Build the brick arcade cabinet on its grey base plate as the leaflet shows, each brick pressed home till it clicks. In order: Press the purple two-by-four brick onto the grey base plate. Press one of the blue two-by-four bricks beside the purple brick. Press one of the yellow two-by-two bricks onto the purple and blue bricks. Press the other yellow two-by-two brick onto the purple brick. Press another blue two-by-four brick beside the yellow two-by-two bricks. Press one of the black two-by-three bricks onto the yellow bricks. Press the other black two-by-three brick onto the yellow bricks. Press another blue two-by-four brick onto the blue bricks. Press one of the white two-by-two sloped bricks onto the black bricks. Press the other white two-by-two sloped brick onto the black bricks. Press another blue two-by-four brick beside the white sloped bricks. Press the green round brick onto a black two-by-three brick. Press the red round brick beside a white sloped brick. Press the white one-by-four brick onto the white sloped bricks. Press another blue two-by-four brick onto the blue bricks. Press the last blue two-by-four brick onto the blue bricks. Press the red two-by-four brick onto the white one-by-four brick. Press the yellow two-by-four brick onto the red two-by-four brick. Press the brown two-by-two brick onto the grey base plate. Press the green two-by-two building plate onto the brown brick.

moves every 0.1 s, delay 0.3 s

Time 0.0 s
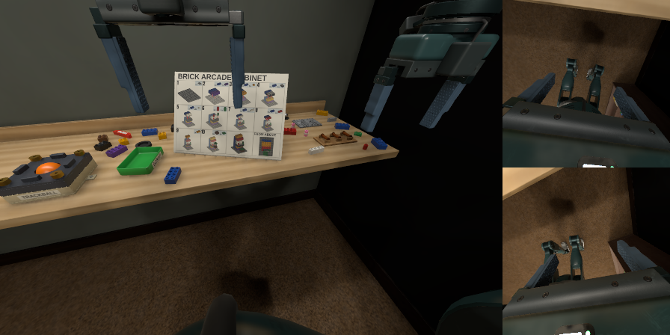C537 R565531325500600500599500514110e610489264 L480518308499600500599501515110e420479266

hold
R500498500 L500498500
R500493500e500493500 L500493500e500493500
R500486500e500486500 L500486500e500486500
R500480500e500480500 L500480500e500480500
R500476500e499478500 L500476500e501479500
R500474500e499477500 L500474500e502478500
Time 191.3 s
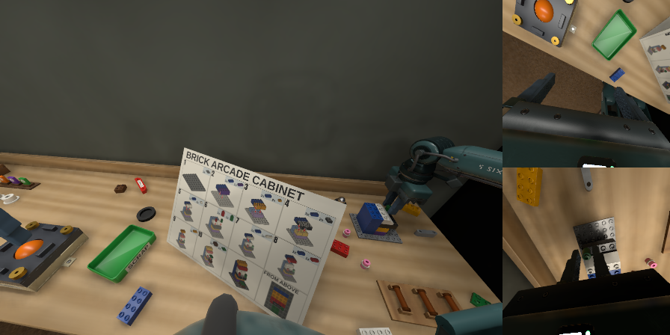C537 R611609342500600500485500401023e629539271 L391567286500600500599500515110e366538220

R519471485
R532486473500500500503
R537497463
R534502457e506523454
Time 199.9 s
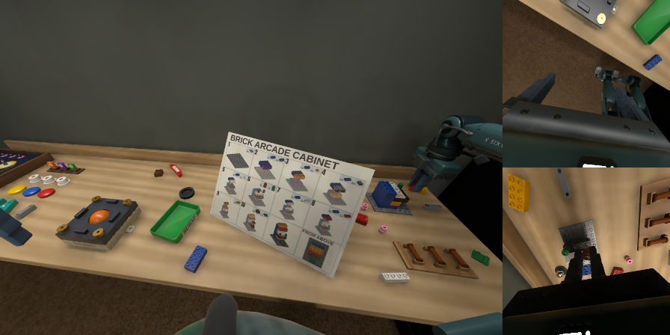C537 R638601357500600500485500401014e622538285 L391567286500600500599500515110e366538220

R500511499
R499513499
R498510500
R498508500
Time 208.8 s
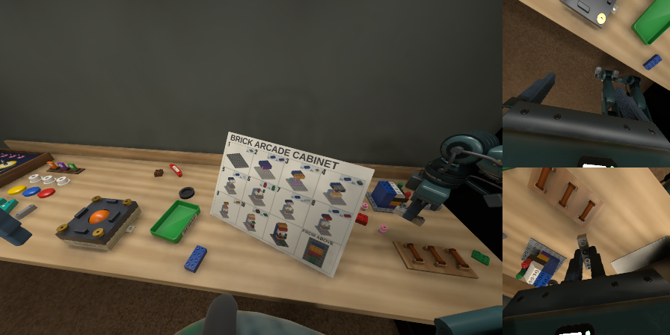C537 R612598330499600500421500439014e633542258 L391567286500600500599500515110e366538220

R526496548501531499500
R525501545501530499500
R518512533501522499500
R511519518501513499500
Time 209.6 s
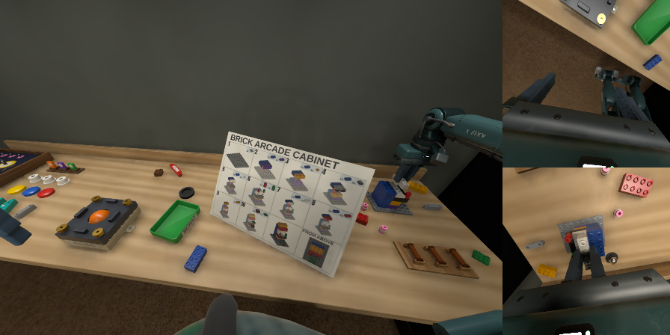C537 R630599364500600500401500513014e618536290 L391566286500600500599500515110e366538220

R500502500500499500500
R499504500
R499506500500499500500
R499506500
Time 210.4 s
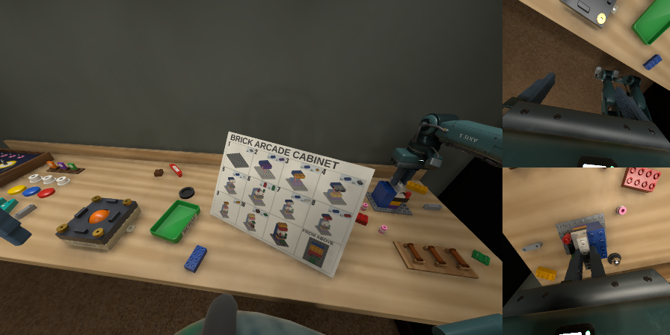C537 R630602365500600500401500514014e617538291 L391566286500600500599500515110e366538220

hold
hold
R501509500
R501505500
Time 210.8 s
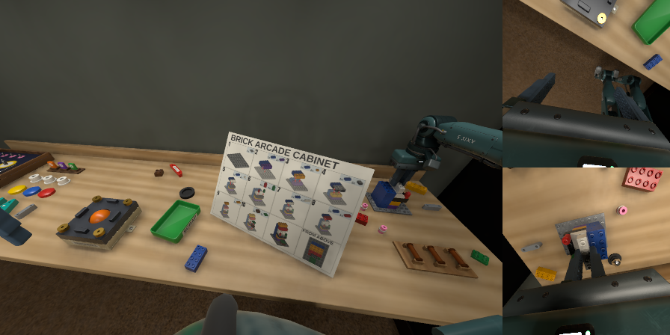C536 R631603365501600501401501514014e617538292 L391567286500600500599500515110e367538221

R501504500
hold
hold
R500500500
R500496500
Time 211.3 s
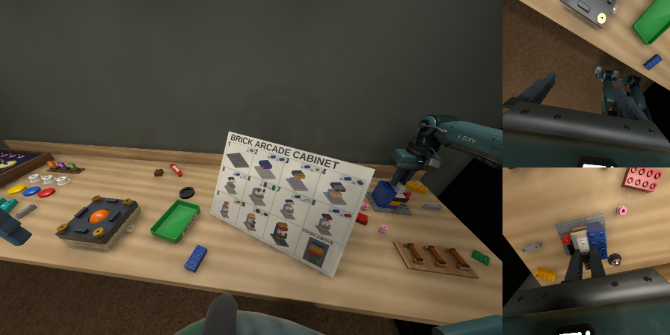C537 R630603365500600500401500514014e617538292 L391567286500600500599500515110e366538220

R501496500
R501497500500501500500
R501501500
R500504500
R500507500
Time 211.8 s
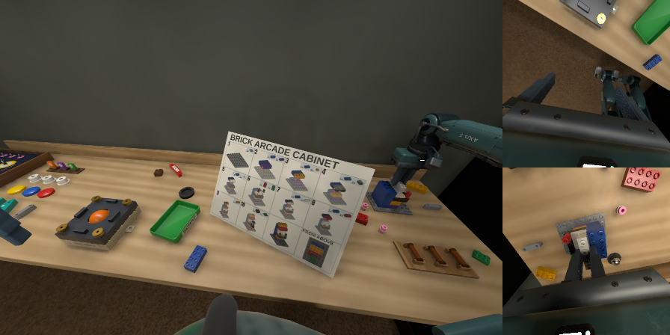C537 R630602365500600501401500514014e617537291 L391566286500600500599500515110e366538220

R499509500
R500510500
R500512500
hold
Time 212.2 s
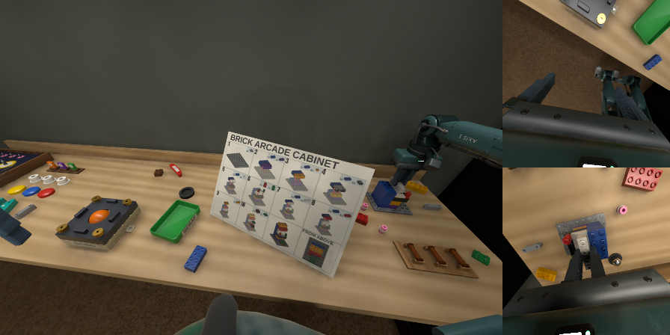C537 R631603365500600500401500515014e617538291 L391566286500600500599500515110e366538220

R500509500
R500505500
R500501500
R500500500
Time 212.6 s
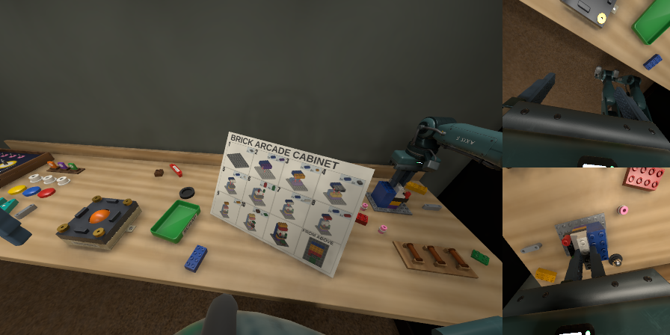C537 R631604365500600501401500515014e617539292 L391567286500600500599500515110e367538221

hold
hold
R500500500500500500510
R500500500500500500509
hold
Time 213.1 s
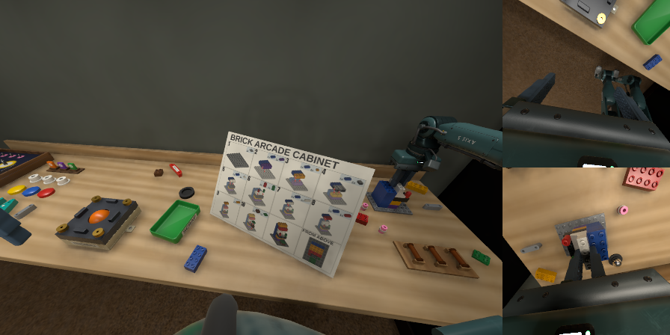C537 R630604365500600500401500515014e617538291 L391566286500600500599500515110e366538220

hold
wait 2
R501484498500497500503
R503469493500494500513
R509468479500489500500
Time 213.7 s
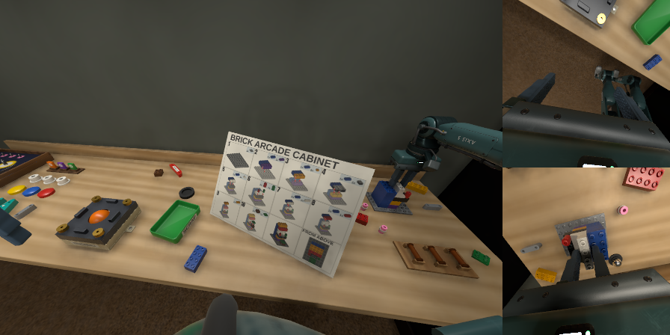C537 R630604365500600500401500515023e617538291 L391566286500600500599500515110e366538220

R516480465500484500511
R520493456500482500500
R520502454500481500511
R519506454500481500500
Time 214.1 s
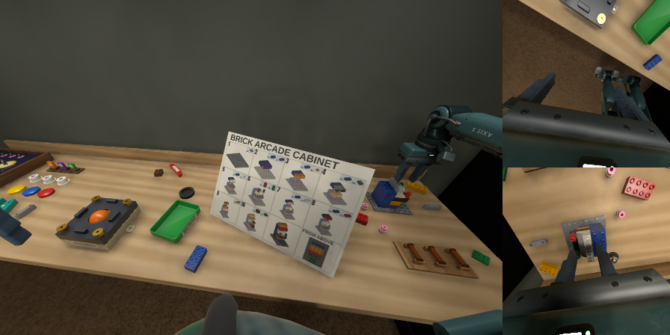C537 R632594361500600501400500506036e621535287 L391567286500600500599500515110e366538220

R519508454499481500511
R520509453499481500500
R520510454500482500511
R520510453500482500500e504517457
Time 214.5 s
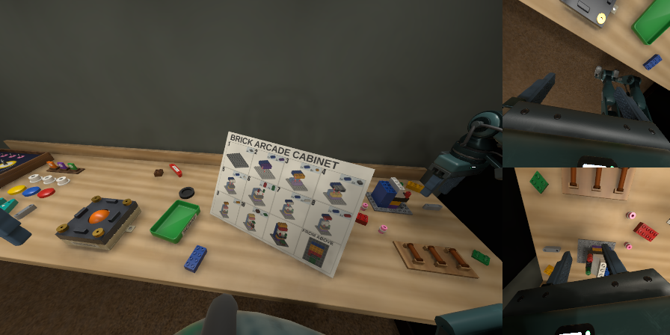C537 R640594342500600501402500479056e630539267 L391566286500600500599500515110e366538220

R520509454499481500503e501518458
R519509455499481500500e499516463
R520510454499481500500e496514460
R520512455500481500500e495512464
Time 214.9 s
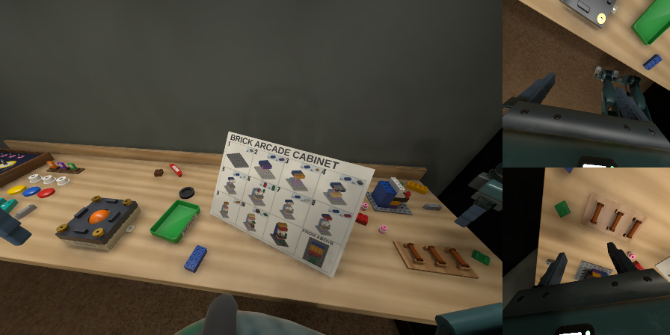C537 R649598322500600501412501453076e634545248 L391566286500600500599500515110e366538220

R519516456500482500500e493511465
R517522460500482500500e492509468
R514528466500482500500e493508476
R510531477500484500500e495506485
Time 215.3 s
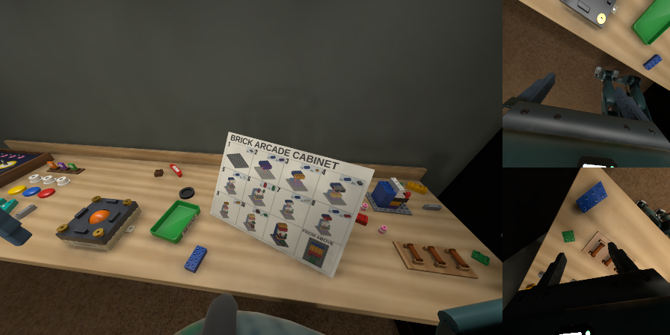C537 R657602303500600501428500431078e633552232 L391567286500600500599500515110e366538220

R506530488500487500500e497504493
R502518496499493500500e499502499
R501506499
R500500500
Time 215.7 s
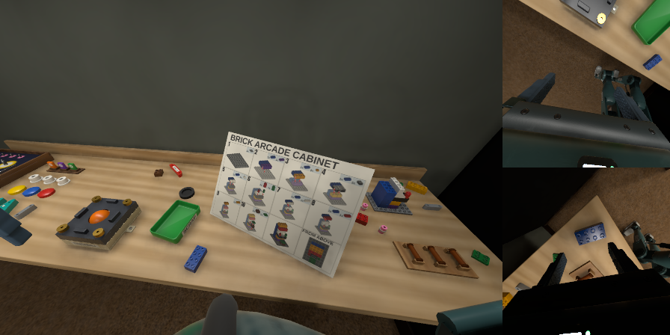C537 R663613288500600501448501415078e630555221 L391567286500600500599500515110e366538220

hold
R500501499500500500497
R501508495
R501514491500499500500
R501517493
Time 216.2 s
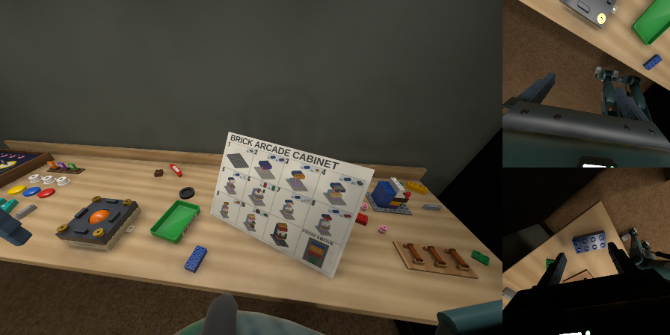C537 R664618287500600500453500412078e630556221 L391567286500600500599500515110e366538220

R501515497
R500509500
hold
R500500500
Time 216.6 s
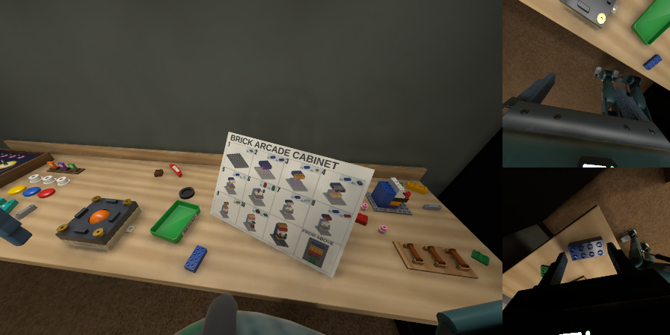C537 R664623285500600500454500411075e629556220 L391567286500600500599500515110e366538220

R500500500501500500477
hold
R500500500500500500500
hold
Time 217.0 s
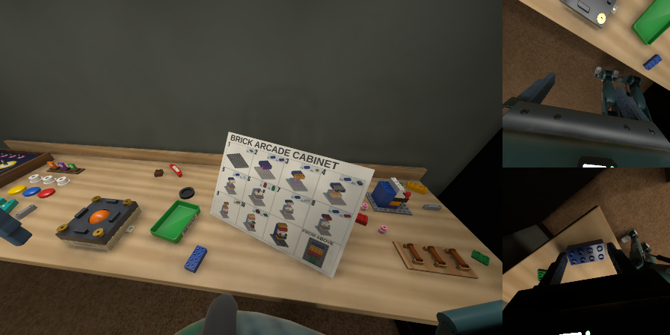C537 R664625284500600500454500411075e630557220 L391567286500600500599500515110e366538220

hold
hold
hold
hold
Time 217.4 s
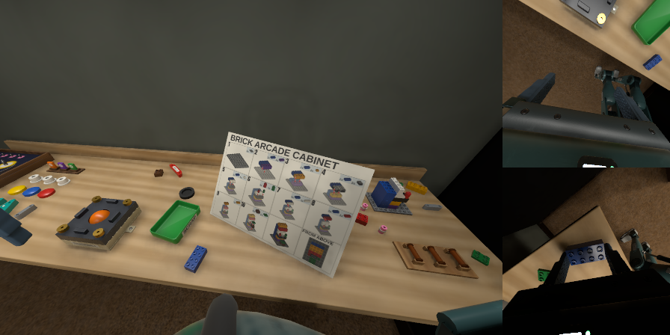C537 R664625284500600500454500411062e629557220 L391567286500600500599500515110e366538220

R500482500e499500497
R499464502500499500500e500498498
R495454510500497500500e503492504
R490454520500495500500e506490513
R484462532499494500500e508490522
R479471541500494500500e509491530
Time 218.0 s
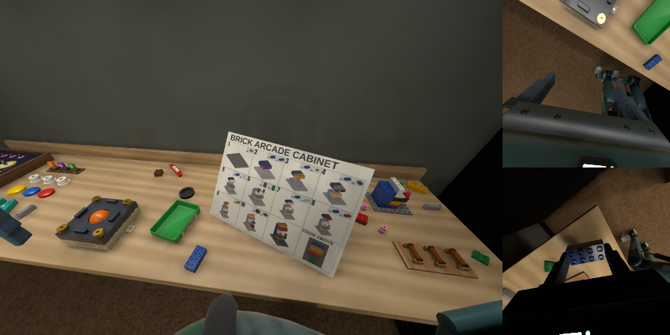C537 R664615285500600501455501411062e629556219 L391567286500600500599500515110e366538220

R476481547500495500500e509489536
R475487550500495500500e507489539
R475492550500495500500
R475492550500494500500
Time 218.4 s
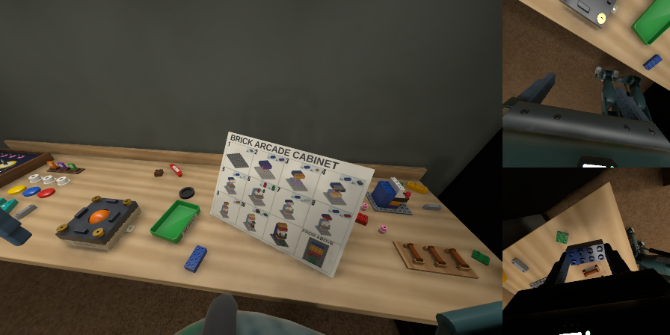C537 R657600300500600501463500407062e632552227 L391567286500600500599500515110e366538220

R475493549500494500500
R475492550501495500500
R475493550500495500500
R476493550500495500500
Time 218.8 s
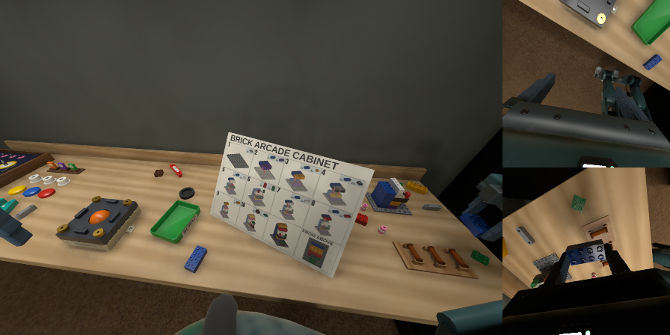C537 R646597321500600500470500405062e634547245 L391567286500600500599500515110e366538220

R475493550500495500500
R475492550501494500500
R475495550501494500500
R476499547501495500500e473489548
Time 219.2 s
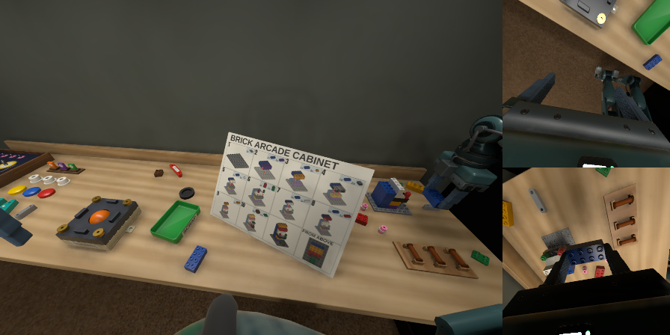C537 R636594342500600500477499403062e631540265 L391567286500600500599500515110e366538220

R483509534500496500500e478497533
R491516521e485502520
R497515508e494505507
Re499503501
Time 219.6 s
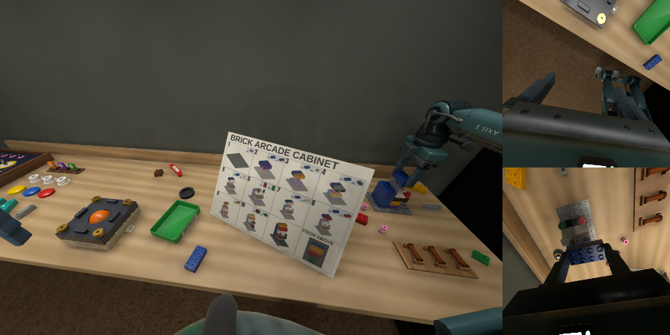C537 R625592362500600500485500401062e621535286 L391567286500600500599500515110e366538220

hold
hold
R501506499
R501511499
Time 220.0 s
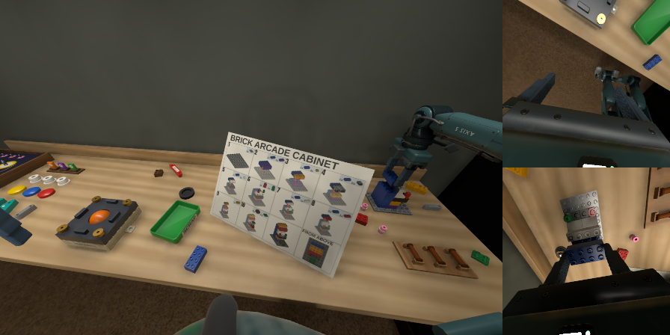C537 R624597366500600500486500401062e617537291 L391567286500600500599500515110e366538220

R501513499
R501511500
R501508500
R500507500
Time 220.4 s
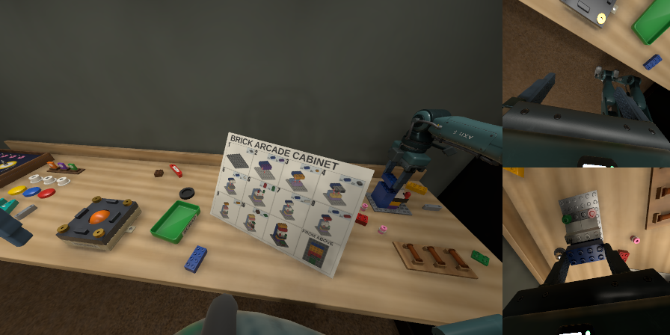C537 R624600365500600500486500401062e617537291 L391567286500600500599500515110e366538220

R500509500
R500511500
R500513500
R500516500
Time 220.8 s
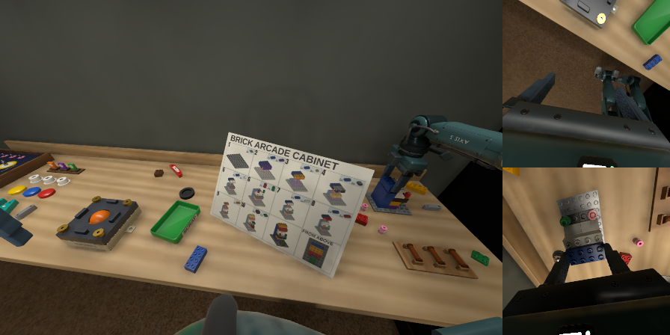C537 R624604365500600500486500401062e617539291 L391567286500600500599500515110e366538220

R500516500
R500513500
R500507500
R501501500
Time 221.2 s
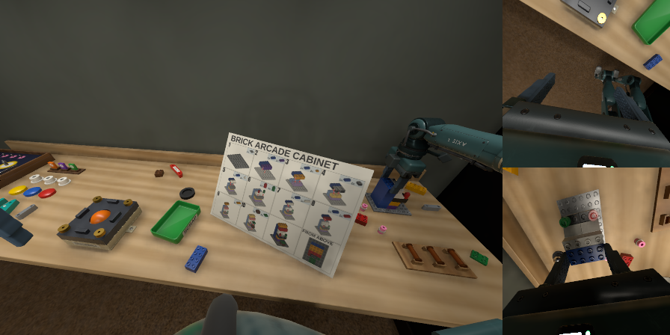C536 R625605366500600501486501401062e617540292 L391567286500600500599500515110e367538221

R500500500
hold
hold
hold
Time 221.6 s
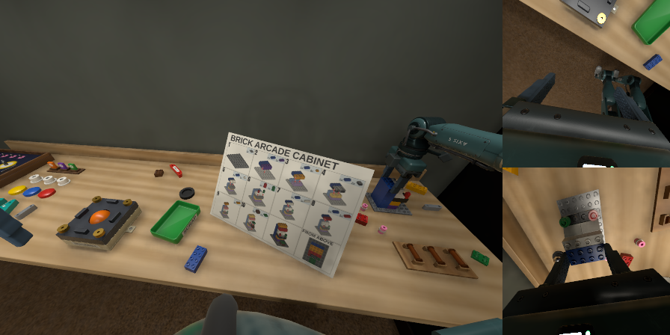C537 R624604366500600500486500401062e617539291 L391567286500600500599500515110e366538220

hold
hold
R500500499
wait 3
R500501500500500500510
R500501500500500500509
hold
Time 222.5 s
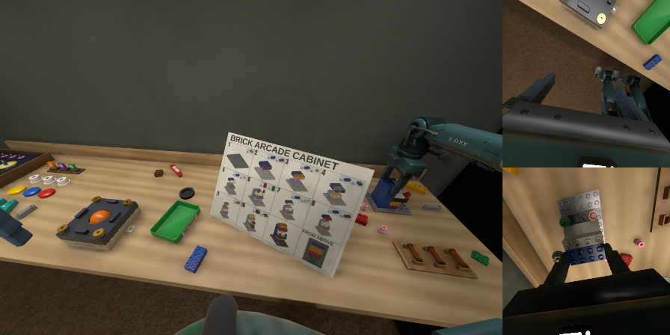C537 R624604365500600500486500401062e617539291 L391567286500600500599500515110e366538220

hold
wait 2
R500482500
R500463500
R500450499
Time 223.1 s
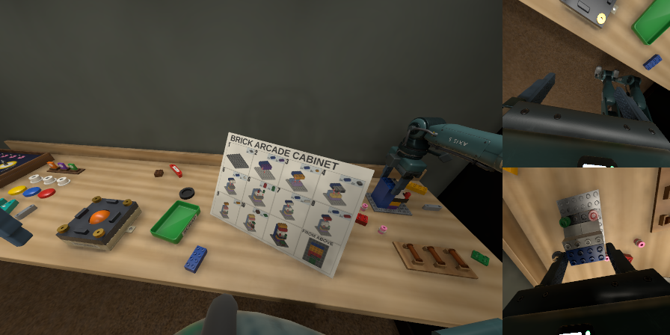C537 R624605365500600500486500401071e617539291 L391567286500600500599500515110e366538220

R500446499500501500500
R500444499e495477502
R499445499500501499500e493476504
R495445494500502499500
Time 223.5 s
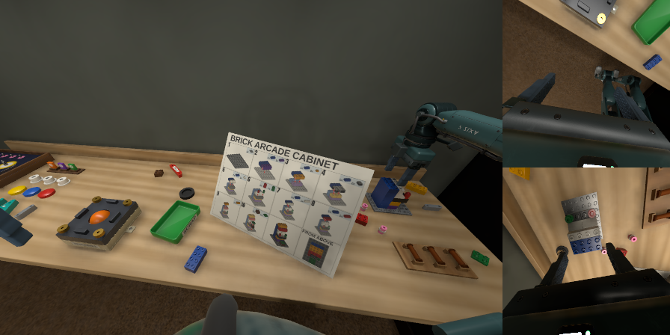C537 R624592365500600501486500401071e618535290 L391567286500600500599500515110e366538220

R490450488500502500503
R481460477
R472473468499501500500
R466488462
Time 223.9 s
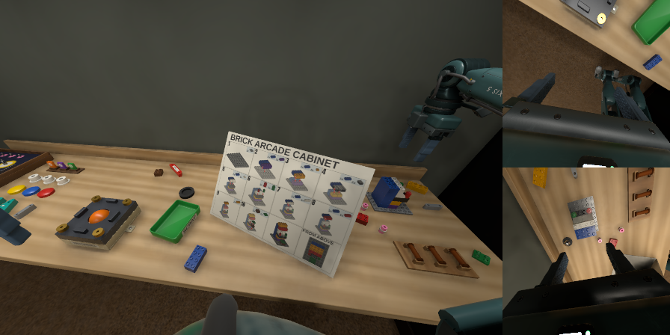C537 R623568364500600501484501401071e616526290 L391566286500600500599500515110e366538220

R463500460500501500500
R463508459500502500500
R463510459
R462510459
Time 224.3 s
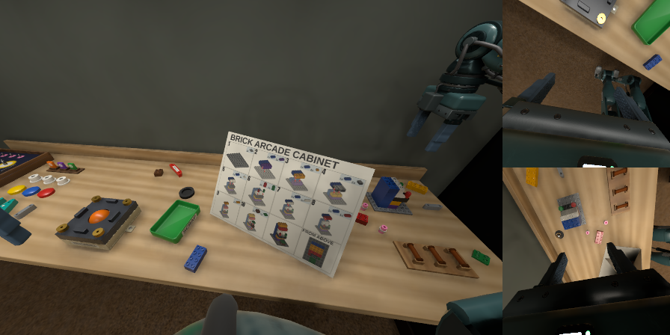C537 R612555353500600500482500402074e622524282 L391566286500600500599500515110e366538220

R462511459499501501500
R462511459
R462511460499502500500
R461511461
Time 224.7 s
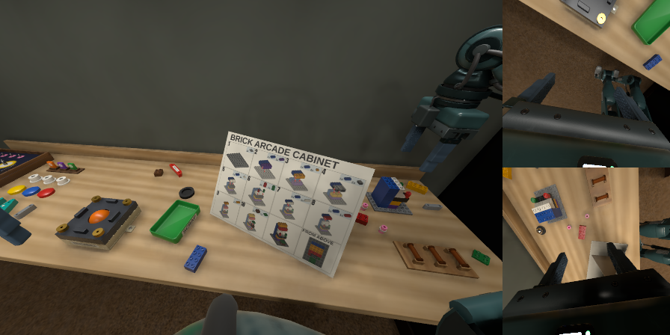C537 R597558335501600501481501402074e628530272 L391566286500600500599500515110e366538220

R458511463499501501503
R455511467499501501500e497491506
R452511473
R448510480500501501500
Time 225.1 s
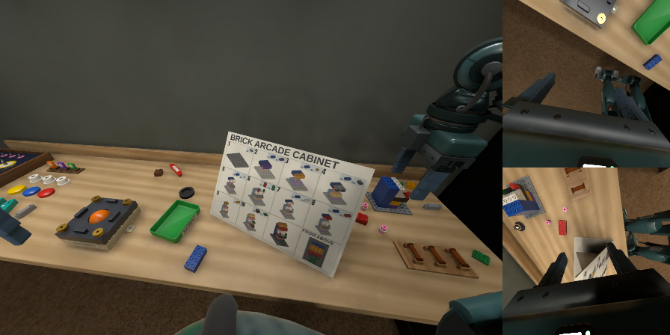C537 R581562319501600501479501402074e630533268 L391566286500600500599500515110e366538220

R445510486
R444509493499502501500e471472541
R444509498e463471543
R444509501e458474542
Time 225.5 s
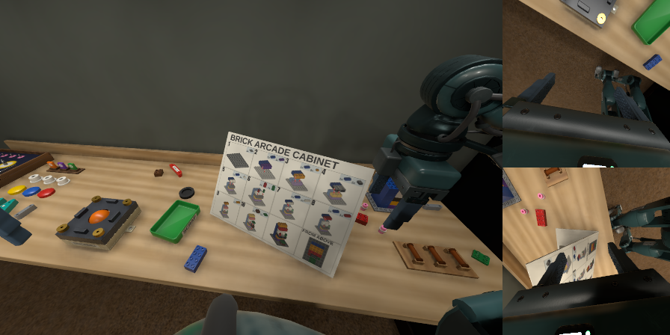C537 R561566307501600501477501403077e626527274 L391566286500600500599500515110e366538220

R443509502499501502500e453479540
R442508502
R442508502500501501500
R442508503500501501500
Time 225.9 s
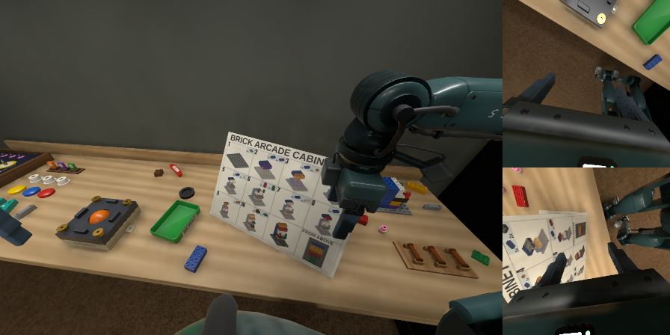C537 R539570305501600501476501403077e611516292 L391567286500600500599500515110e366538220

R442508503
R442508502500502502500e443494519
R443508502e443496514
R443508502500501501500e443500511
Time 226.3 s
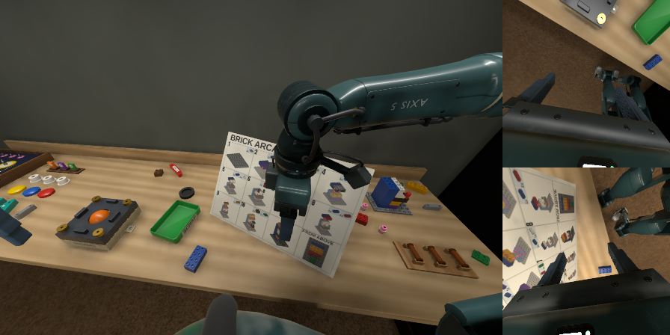C537 R515573306501600501474501403077e589509306 L391567286500600500599500515110e366538220

R443509502499501501500e443503508
R444512502e445507505
R445517502500501501500
R451526502500502501500
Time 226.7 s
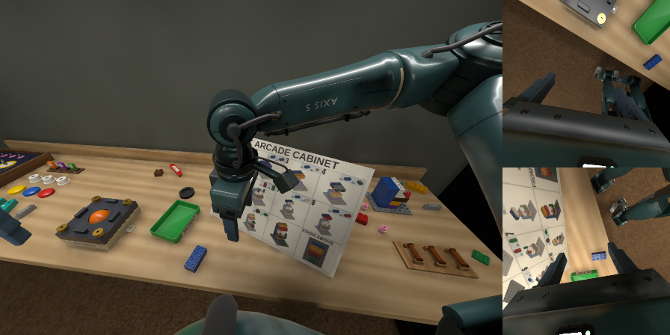C537 R492575307501600501472501404077e565508312 L391566286500600500599500515110e366538220

R458535502
R469545502500501501500
R480552501500501501500
R490554501
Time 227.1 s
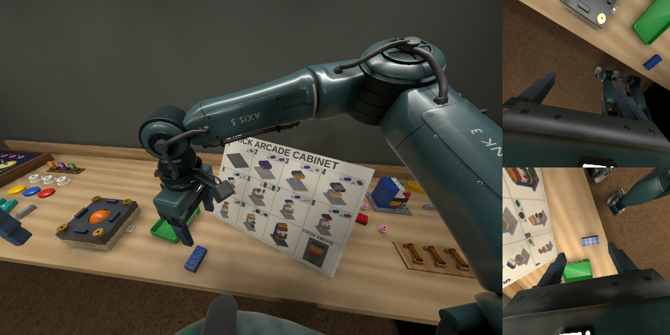C537 R470582308501600500470501405077e542512313 L391567286500600500599500515110e366538220

R496553500500501501500
R499545500500501501500
R500535500
R500519500
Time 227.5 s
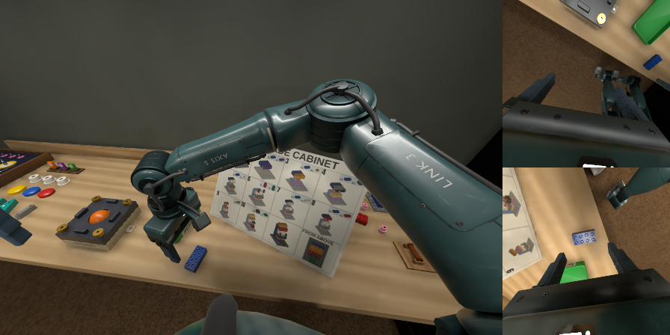C537 R461603309501600500469500405077e531524314 L391567286500600500599500515110e366538220

hold
R500500500
hold
R500501501500501500497
